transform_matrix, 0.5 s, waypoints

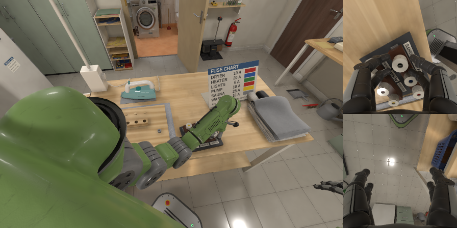R 468 -414 205, 0 1 -100, 58 81 1, 126, tips 18 -74 147, 18 74 147, -18 74 147, -18 -74 147. L 558 78 73, 0 0 -100, -93 -36 0, 42, tips 18 29 147, 18 -29 147, -18 -29 146, -18 29 146. Base. Head 37 53. Camera 93 43 776, 48 37 -80, 60 -80 0
right matrix: -0.812 0.584 0.003 0.468 0.584 0.812 0.007 -0.414 0.002 0.008 -1.000 0.205; gripper: 0.126; thumb: 0.018 -0.074 0.147; index: 0.018 0.074 0.147; middle: -0.018 0.074 0.147; ring: -0.018 -0.074 0.147
left matrix: 0.359 -0.933 -0.002 0.558 -0.933 -0.359 -0.002 0.078 0.001 0.003 -1.000 0.073; gripper: 0.042; thumb: 0.018 0.029 0.147; index: 0.018 -0.029 0.147; middle: -0.018 -0.029 0.146; ring: -0.018 0.029 0.146
base: 0.000 0.000 0.000
head: 0.648 0.920

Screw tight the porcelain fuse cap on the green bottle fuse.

right matrix: -0.812 0.584 0.003 0.468 0.584 0.812 0.007 -0.413 0.002 0.007 -1.000 0.205
left matrix: 0.344 -0.939 -0.001 0.558 -0.939 -0.344 -0.002 0.078 0.002 0.002 -1.000 0.071; gripper: 0.005; thumb: 0.018 0.010 0.144; index: 0.018 -0.006 0.143; middle: -0.018 -0.007 0.143; ring: -0.018 0.007 0.142
head: 0.647 0.920
